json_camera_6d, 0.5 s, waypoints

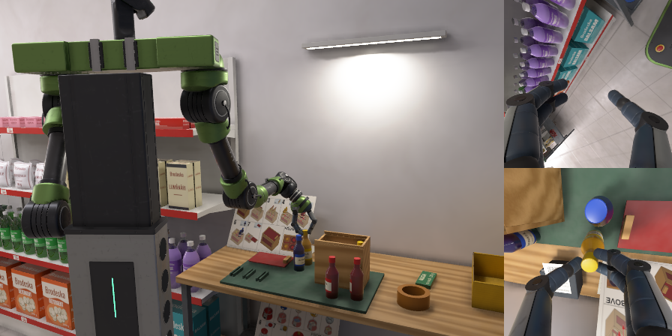R 231 272 1779, 19 98 10, -92 14 37, 14, tips 0 -15 144, 12 16 146, -12 16 146. L -578 283 1566, -1 74 67, 6 67 -74, 59, tips 0 39 145, 12 -38 146, -12 -38 146. Base. Camera 1487, -3 -99 -16
{"right": {"position": [0.231, 0.272, 1.779], "rotation": [-0.345, 0.164, -0.924, -0.919, 0.141, 0.368], "gripper": 0.014, "thumb": [0.000, -0.015, 0.144], "index": [0.012, 0.016, 0.146], "middle": [-0.012, 0.016, 0.146]}, "left": {"position": [-0.578, 0.283, 1.566], "rotation": [0.998, -0.035, 0.053, 0.063, 0.674, -0.736], "gripper": 0.059, "thumb": [0.000, 0.039, 0.145], "index": [0.012, -0.038, 0.146], "middle": [-0.012, -0.038, 0.146]}, "base": [0.000, 0.000, 0.000]}

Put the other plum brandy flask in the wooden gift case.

{"right": {"position": [0.228, 0.165, 1.762], "rotation": [-0.345, 0.166, -0.924, -0.918, 0.143, 0.369], "gripper": 0.000, "thumb": [0.000, -0.003, 0.139], "index": [0.012, 0.005, 0.142], "middle": [-0.012, 0.005, 0.142]}, "left": {"position": [-0.578, 0.283, 1.565], "rotation": [0.998, -0.035, 0.053, 0.063, 0.673, -0.737], "gripper": 0.060, "thumb": [0.000, 0.039, 0.145], "index": [0.012, -0.038, 0.146], "middle": [-0.012, -0.038, 0.146]}, "base": [0.000, 0.000, 0.000]}
